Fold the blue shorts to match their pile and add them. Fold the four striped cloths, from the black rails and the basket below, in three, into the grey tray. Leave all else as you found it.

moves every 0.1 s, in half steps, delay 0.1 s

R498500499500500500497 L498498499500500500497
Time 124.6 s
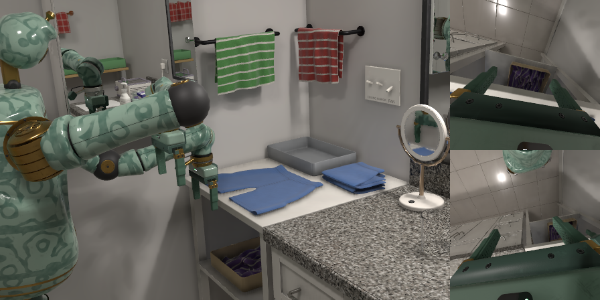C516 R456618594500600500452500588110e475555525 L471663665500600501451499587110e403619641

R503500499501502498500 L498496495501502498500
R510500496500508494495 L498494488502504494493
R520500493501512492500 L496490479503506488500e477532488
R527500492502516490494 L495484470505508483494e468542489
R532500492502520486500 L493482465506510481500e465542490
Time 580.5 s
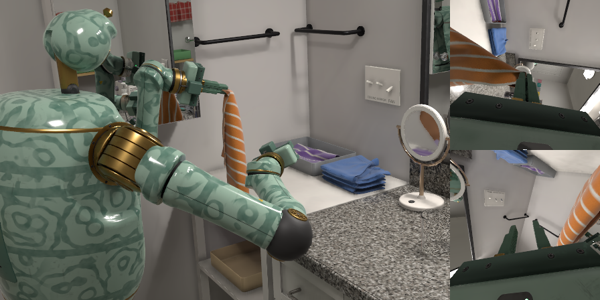C516 R530607608532499595415544529033e519610484 L495569644590527535531405493002e424625623

R496498498507498503500 L546446519494496493500
R496502498506498502500 L549450523494496493500
R496500498505496504500 L550454525497496492500
R496500498505498504500 L550458525497496492500
R498500499506498502500 L540468523496496494500
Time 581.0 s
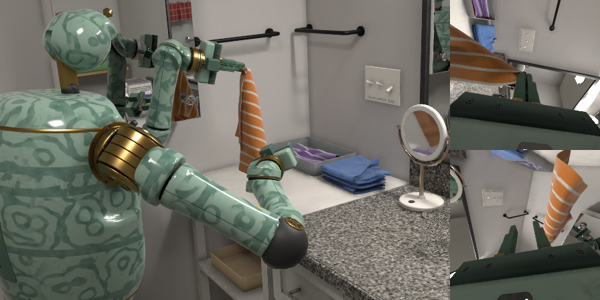C516 R529607608529495595413539529033e516614484 L508555650590524538526404499002e433611627

L528478516
R498498499502500501500 L514488508499500497500
hold
hold
hold
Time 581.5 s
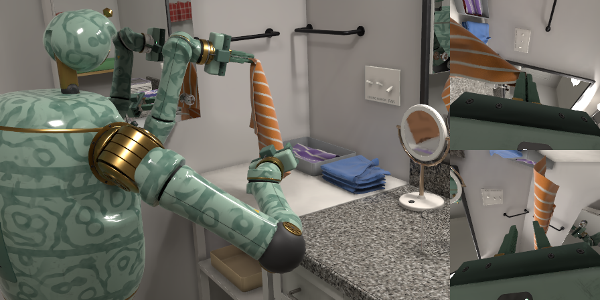C516 R529608608529493595412538529033e515616483 L514551653590523538524403501002e435605629

hold
hold
R497500501
hold
L498500499
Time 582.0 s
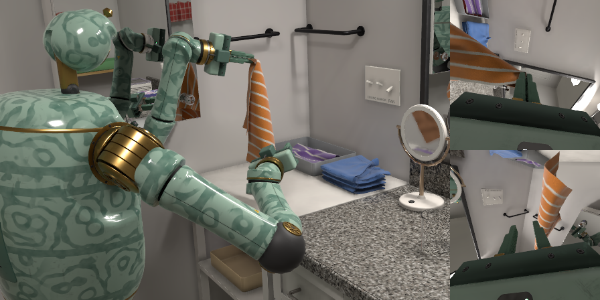C516 R529608608529493595412538529033e515616484 L514551653590523538524403501002e435605629

hold
hold
hold
hold
hold
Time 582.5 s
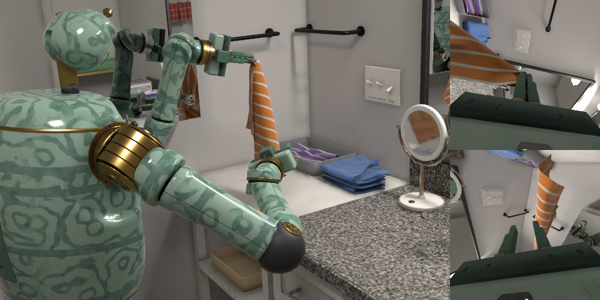C516 R529608608529493595412538529033e515616484 L514551653590523538524403501002e435605629

hold
hold
hold
hold
hold
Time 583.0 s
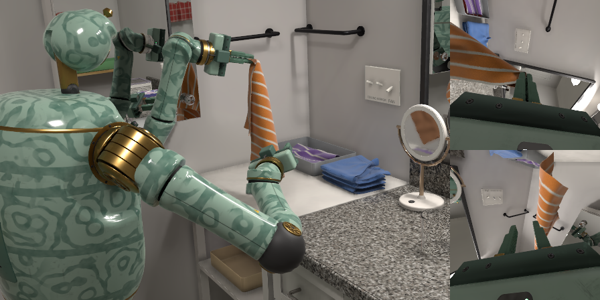C516 R529608608529493595412538529033e515616484 L514551653590523538524403501002e435605629

hold
hold
hold
hold
hold
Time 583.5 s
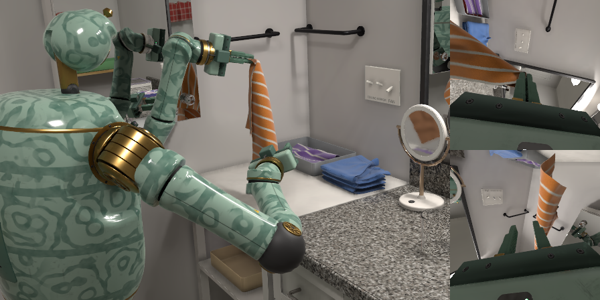C516 R529608608529493595412538529033e515616484 L514551653590523538524403501002e435605629

hold
hold
hold
hold
hold
